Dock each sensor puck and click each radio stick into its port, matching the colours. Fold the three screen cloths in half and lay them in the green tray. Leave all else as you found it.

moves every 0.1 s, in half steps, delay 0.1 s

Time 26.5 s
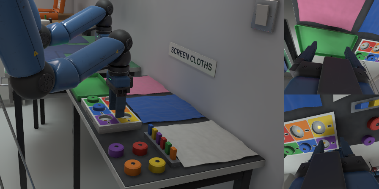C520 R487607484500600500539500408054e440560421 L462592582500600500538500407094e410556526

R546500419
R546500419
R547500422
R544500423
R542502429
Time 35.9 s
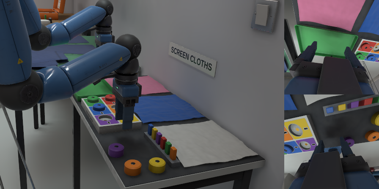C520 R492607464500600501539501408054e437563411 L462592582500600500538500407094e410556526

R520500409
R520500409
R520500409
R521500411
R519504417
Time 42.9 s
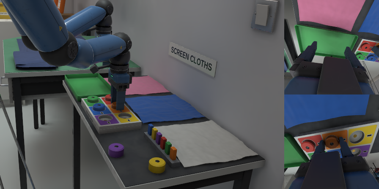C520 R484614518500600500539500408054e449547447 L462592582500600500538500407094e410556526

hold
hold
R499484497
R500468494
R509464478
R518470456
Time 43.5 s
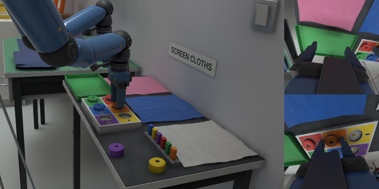C520 R484611518500600500539500408054e448548446 L462592582500600500538500407094e410556526

R523484432
R529494417
R534500410
R534500410
R534500412
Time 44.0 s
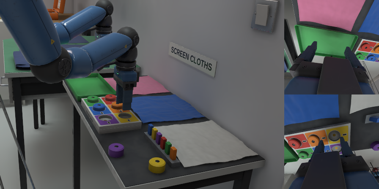C520 R491607499500600500539500408054e447555433 L462592582500600500538500407094e410556526

R532502411
R534502412
R534500412
R534498412
R532500410
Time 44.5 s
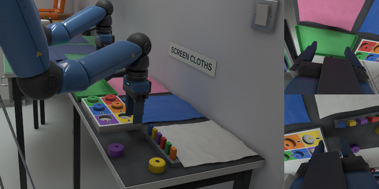C520 R500607475500600501539501408054e445560419 L462592582500600500538500407094e410556526

R532500411
R534500412
R534500412
R534500412
R533500414
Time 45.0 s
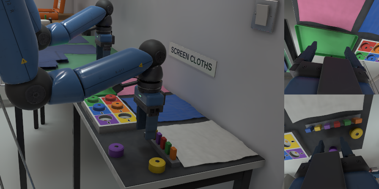C520 R509607451500600501539501408054e442562409 L462592582500600500538500407094e410556526

R531502420
R524516436
R516530455
R508538475
R503540493
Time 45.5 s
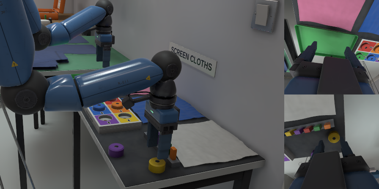C520 R517611431500600500539501408054e442562405 L462592582500600500538500407094e410556526

R500532500
R499522502
R500510500
hold
hold
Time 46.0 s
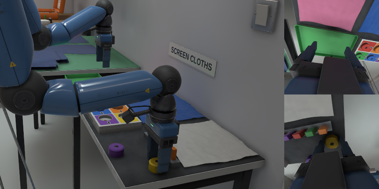C520 R517618430500600500539500408054e441563405 L462592582500600500538500407094e410556526

hold
R500500500500500500460
R500500500500500500460
R500498500500500500460
hold
R500500500500500500460
R500500500500500500490
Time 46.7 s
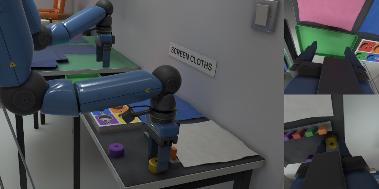C520 R517618430500600500539500408043e441563405 L462592582500600500538500407094e410556526

R500500500500500500490
R500500500500500500490
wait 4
R500484500
R499466502
R498446506
R495438513
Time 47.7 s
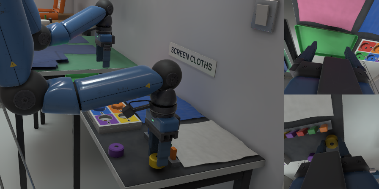C520 R517613431500600500539500408042e442563405 L462592582500600500538500407094e410556526

R486450540
R474470569
R467486586
R468496590
R468500590
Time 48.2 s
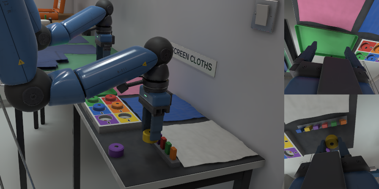C520 R511604447500600499539499408042e443562408 L462592582500600500538500407094e410556526

R468500590
R467498592
R468498590
R468500590
R468500590
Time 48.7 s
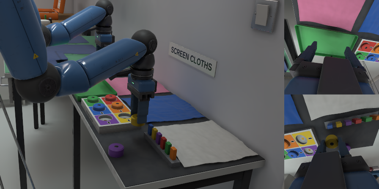C520 R502603472500600499539499408042e445560417 L462592582500600500538500407094e410556526

R468498589
R468498584
R471500577
R475504566
R484516545
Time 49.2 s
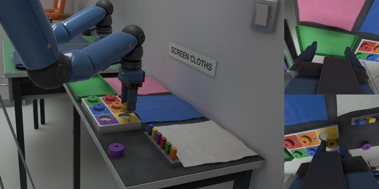C520 R494604495500600499539500408042e447556429 L462592582500600500538500407094e410556526

R489528526
R495528511
R498522504
R500514500
R501508498
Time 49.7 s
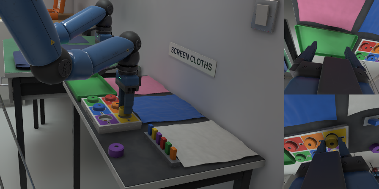C520 R492610500500600500539500408042e448554433 L462592582500600500538500407094e410556526

R501506498
R500508500
R500512500
R500512500
R500510500
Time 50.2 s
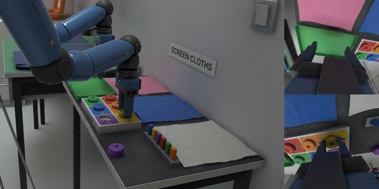C520 R492613500500600500539500408042e448555433 L462592582500600500538500407094e410556526

R500506500
R500504500
hold
hold
R498504499500500500512
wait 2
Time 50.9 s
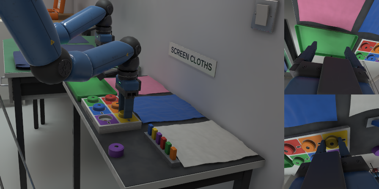C520 R492614500500600500539500408042e448554433 L462592582500600500538500407094e410556526

hold
hold
hold
hold
hold
R501482498
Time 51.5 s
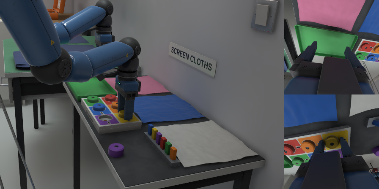C520 R492615500500600500539500408054e448555433 L462592582500600500538500407094e410556526

R500466494
R500464474
R496472451
R493484426
R493494411
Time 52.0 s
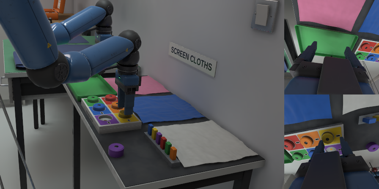C520 R492608494500600500539500408054e446557429 L462592582500600500538500407094e410556526

R493500405
R496502403
R494502403
R493500405
R495500407
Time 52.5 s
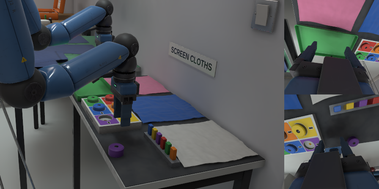C520 R490607469500600500539501408054e436563411 L462592582500600500538500407094e410556526

R494502413
R494516429
R497530449
R498538473
R499540491
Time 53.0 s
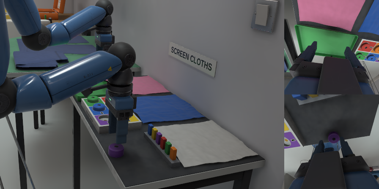C520 R489610448500600500539500408054e426564400 L462592582500600500538500407094e410556526

R501532498
R500522500
R499512502
hold
R500498500
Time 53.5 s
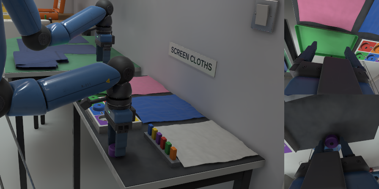C520 R489618447500600500539500408054e425564399 L462592582500600500538500407094e410556526

hold
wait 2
R500500500500500500460
R500500500500500500460
R500500500500500500460
R500498500500500500460
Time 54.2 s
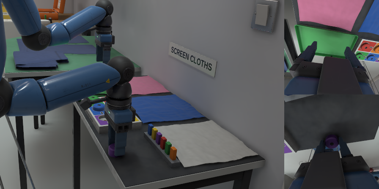C520 R489618447500600500539500408043e425564399 L462592582500600500538500407094e410556526

R500498500500500500490
R500500500500500500490
R500500500500500500490
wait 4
R500484500
R500466500
R499450502
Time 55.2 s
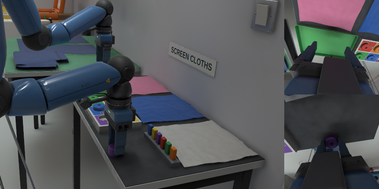C520 R489617447500600500539500408042e425564399 L462592582500600500538500407094e410556526

R496442509
R489450537
R483466564
R478482582
R475496587
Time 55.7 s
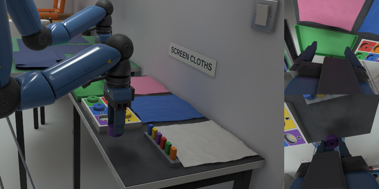C520 R487604454500600500539500408042e429564402 L462592582500600500538500407094e410556526

R475500589
R475500589
R475498587
R478500582
R480502572
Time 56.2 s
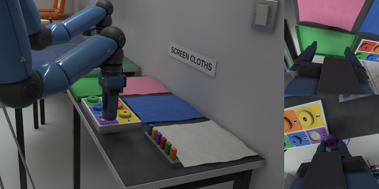C520 R480604479500600499539499408042e436562414 L462592582500600500538500407094e410556526

R482506560
R488516540
R493526523
R498528510
R499522502
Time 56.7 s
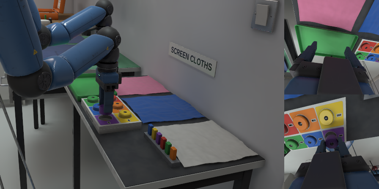C520 R476607493500600499539500408042e438560423 L462592582500600500538500407094e410556526

R501512498
R501506498
R500506500
R500510500
R500512500
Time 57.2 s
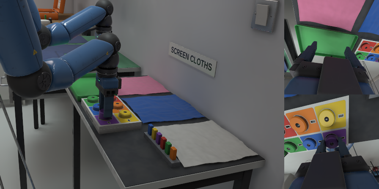C520 R476611493500600500539500408042e438560423 L462592582500600500538500407094e410556526

R500512500
R498510499
R498508499
hold
hold
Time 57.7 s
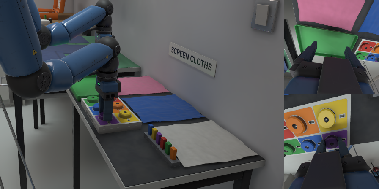C520 R476614493500600500539500408042e438560423 L462592582500600500538500407094e410556526

R500502500500500500512
hold
hold
hold
hold
hold
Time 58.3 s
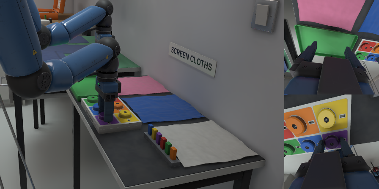C520 R476614493500600500539500408054e438560423 L462592582500600500538500407094e410556526

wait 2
R501484498
R501466498500498500500
R510458491500494500500
R518458482500486500496
R529474471500476500500
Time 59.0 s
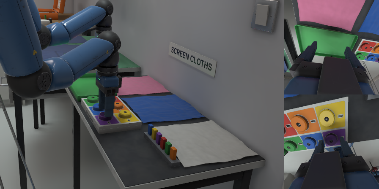C520 R477608492500600500541500409054e438560423 L462592582500600500538500407094e410556526

R537490463500468500494
R539498462500464500500
R539500462500464500500
R539500462500464500500
R539498462498462499496
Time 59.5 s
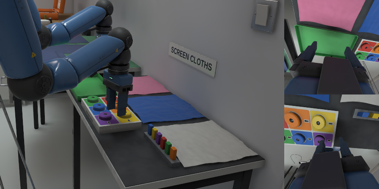C520 R486605483499600500566501424048e440561419 L462592582500600500538500407094e410556526

R539498462499462497500
R539500462501464498497
R539500462500464500500
R539500462500464500500
R539500462498464499500
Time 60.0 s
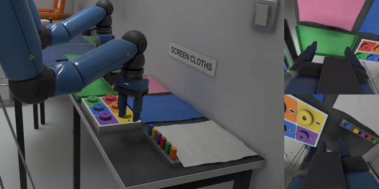C520 R497605472500600501588501452041e442561416 L462592582500600500538500407094e410556526

R539500462498462499496
R539498462500462500500
R539498462500464500497
R538498464501464498500
R538498464501464498500
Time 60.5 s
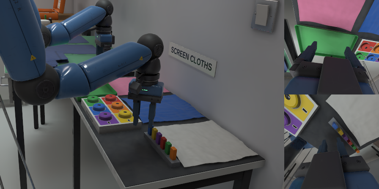C520 R508605462499600500599501485034e445561414 L462592582500600500538500407094e410556526

R537500461498462499500
R537500461498462499495
R539498462500464500500
R539500462500464500500
R536504465500468500500
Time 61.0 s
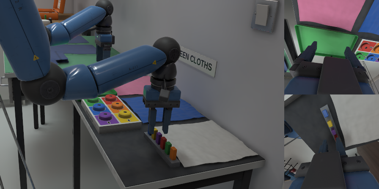C520 R519605451499600500598500520029e450560413 L462592582500600500538500407094e410556526

R529510471501472498500
R518514483501484498500
R507518494
R503512499498500499500
hold
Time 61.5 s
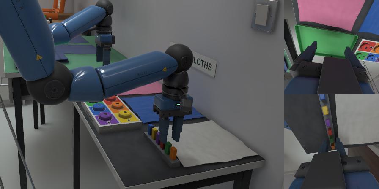C520 R525608445500600501592500539029e453559412 L462592582500600500538500407094e410556526

hold
hold
R498508499
R498516499
R498518499
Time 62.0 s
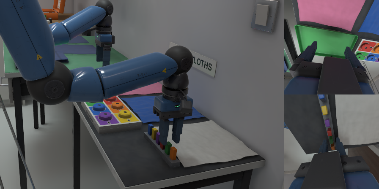C520 R525609445500600500592500539029e453559412 L462592582500600500538500407094e410556526

R498518499
R497516501
R497510501
R498504499
hold
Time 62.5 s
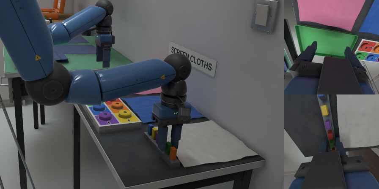C520 R525614445500600500592500539029e452559412 L462592582500600500538500407094e410556526

hold
R500500500500500500471
hold
hold
hold
hold
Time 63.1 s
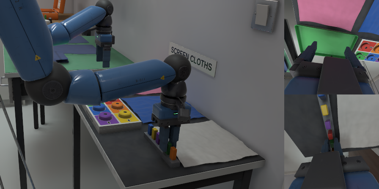C520 R525614445500600500592500539012e452559412 L462592582500600500538500407094e410556526

hold
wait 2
R498492499
R498486499
R498482499
R498482499
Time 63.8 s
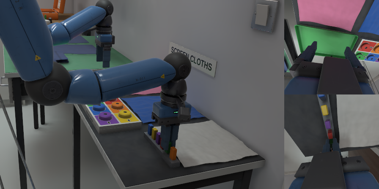C520 R525612445500600500592500539011e452559412 L462592582500600500538500407094e410556526

R498484499
R500486500
R502490501
R502496501
hold
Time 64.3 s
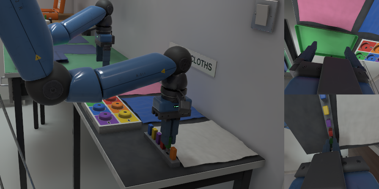C520 R524609445500600500592500539011e452559412 L462592582500600500538500407094e410556526

hold
R500482500
R497466501
R488456513
R475458529
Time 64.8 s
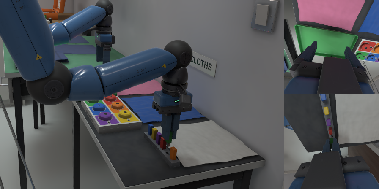C520 R524604445500600500592500539011e453559412 L462592582500600500538500407094e410556526

R460472551
R447490567
R439500575
R438502574
R438500574
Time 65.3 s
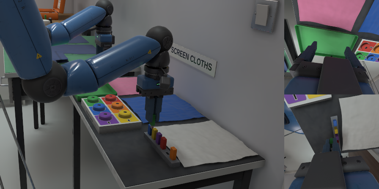C520 R511599462500600499592500539011e449559416 L462592582500600500538500407094e410556526

R439500575
R439500575
R439500575
R439500577
R439500577
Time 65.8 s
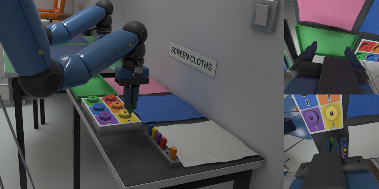C520 R494599482500600499592500539011e445559422 L462592582500600500538500407094e410556526

R439500575
R439500575
R439498575
R439498575
R440500573
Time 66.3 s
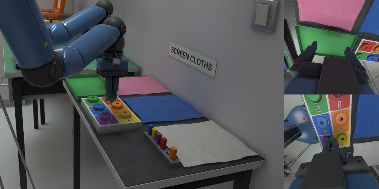C520 R478599503500600499592500539011e443556432 L462592582500600500538500407094e410556526

R444500570
R451502562
R457508552
R472522532
R488532514
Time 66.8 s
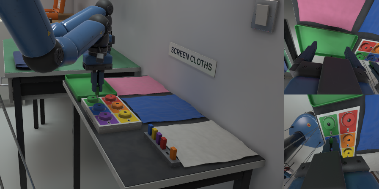C520 R464601520500600499592500539011e440551444 L462592582500600500538500407094e410556526

R496530505
R499520502
R500510500
hold
hold
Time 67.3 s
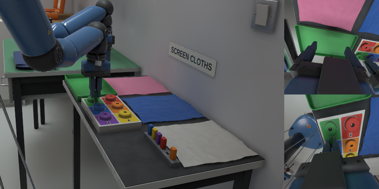C520 R463607521500600500592500539011e439551445 L462592582500600500538500407094e410556526

R503502499
R504504500
R504504500
hold
hold
hold
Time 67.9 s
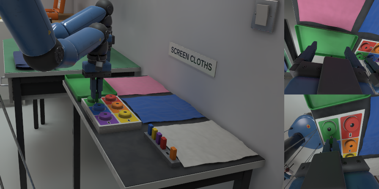C520 R464608521500600500592500539011e440550445 L462592582500600500538500407094e410556526

hold
R499500502
R499502502
R500502500
R500504500
R500504500
hold
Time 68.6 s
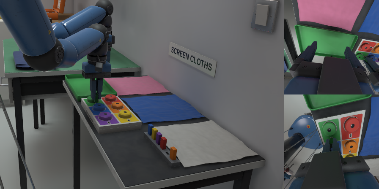C520 R464609522500600500592500539011e440550445 L462592582500600500538500407094e410556526

hold
R500504500
R501506498
R501508498
R501510498
R500512500
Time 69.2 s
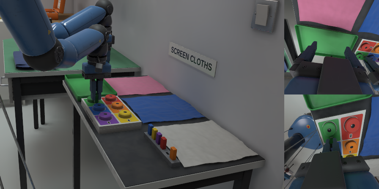C520 R464609522500600500592500539011e440550445 L462592582500600500538500407094e410556526

R500514500
hold
hold
R501514498
R501516498
R501518498
R501520498
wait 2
